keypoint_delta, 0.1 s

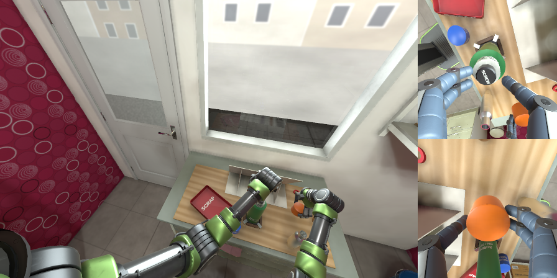R 489 821 360, -1 100 -1, 0 -1 -100, 51, tips 0 -34 145, 12 34 147, -12 34 147. L 273 738 380, -4 100 -4, 67 5 74, 44, tips 0 31 145, 12 -30 146, -12 -30 146. Base. Camera 1002, 0 66 75, 100 0 0

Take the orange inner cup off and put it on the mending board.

R543543525508500485496500515t500513498i500488498m500488498 L499512500503500504497500497t500500500i500500500m500500500 B500500500
